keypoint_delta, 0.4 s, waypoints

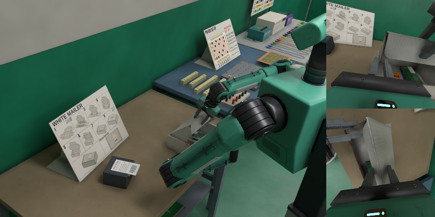R 276 989 1541, -29 93 22, -76 -36 54, 39. L 234 1041 1428, -80 13 58, 59 -1 81, 16. Base. Camera 1152, 5 52 85, 100 -9 0

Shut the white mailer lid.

R505509496487496509496495504 L524491446511504514488497485 B500500500
